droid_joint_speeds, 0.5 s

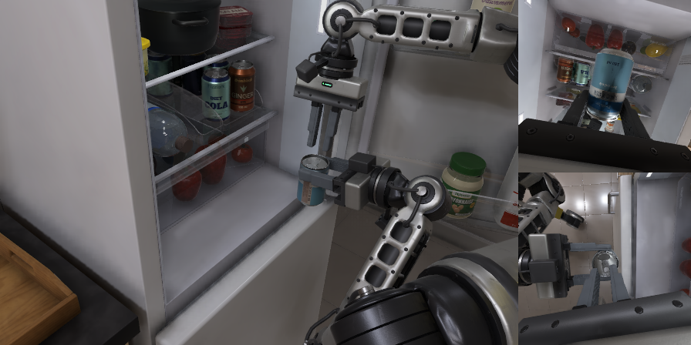R joints 124 -5 -118 55 -34 87 -81, 469 64 112, -13 15 -98, 76 65 0, 18. L joints 27 -9 -51 115 -64 -101 43, 463 70 60, 86 47 -17, -48 88 0, 49. Torso joints 400. Camera -142 452 521, 76 -34 -56, -38 -92 5

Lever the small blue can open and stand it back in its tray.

[-0.18, 0.11, 0.08, 0.01, 0.11, -0.07, -0.04, 0.84, 0.00, 0.00, 0.00, 0.00, 0.00, 0.00, 0.00, 0.59, 0.000]
